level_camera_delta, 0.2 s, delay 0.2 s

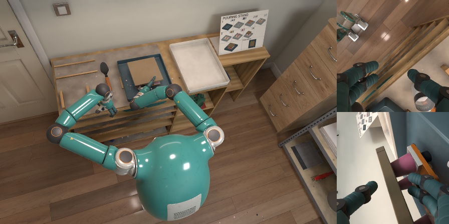R 63 1370 941, 43 11 90, -32 95 3, 48, tips 0 -33 145, 12 32 146, -12 32 146. L -197 1310 657, 0 100 0, -87 0 50, 46, tips 0 32 146, 12 -31 147, -12 -31 146. Base. Camera 1476, 11 88 46, 99 -13 0

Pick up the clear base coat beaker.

R513489464469500515500t500500500i500500500m500500500 L500500500500500500501t500500500i500500500m500500500
